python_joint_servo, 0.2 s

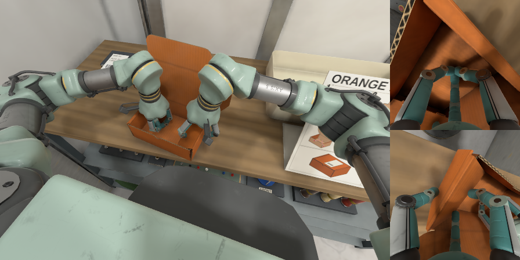R joints 77 4 -82 105 -138 104 163, 394 128 900, 3 26 -97, 11 96 26, 61, tips 0 -43 147, 31 19 147, -30 19 147. L joints 61 55 -67 124 -146 121 86, 400 264 854, 1 0 -100, 45 89 1, 0, tips 0 6 143, 6 -4 144, -6 -4 144. Torso joints 340. Base. Head 19 55. Camera 92 25 1363, 54 18 -82, 32 -95 0
right.servo_j([1.343, 0.061, -1.426, 1.824, -2.403, 1.812, 2.843])
right.gripper.move(0.061)
right.move_thumb(0.000, -0.043, 0.147)
right.move_index(0.031, 0.019, 0.147)
right.move_middle(-0.030, 0.019, 0.147)
left.servo_j([1.066, 0.954, -1.169, 2.157, -2.555, 2.111, 1.509])
left.gripper.move(0.000)
left.move_thumb(0.000, 0.006, 0.143)
left.move_index(0.006, -0.004, 0.144)
left.move_middle(-0.006, -0.004, 0.144)
torso.move(0.340)
base.move(0.000, 0.000, 0.000)
head.move(0.325, 0.966)

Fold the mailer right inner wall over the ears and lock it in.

right.servo_j([1.331, 0.072, -1.435, 1.824, -2.410, 1.803, 2.837])
right.gripper.move(0.043)
right.move_index(0.027, 0.016, 0.147)
right.move_middle(-0.026, 0.015, 0.147)
left.servo_j([1.047, 0.951, -1.173, 2.149, -2.557, 2.097, 1.511])
left.move_thumb(0.000, -0.003, 0.139)
left.move_index(-0.005, 0.003, 0.137)
left.move_middle(0.005, 0.003, 0.137)
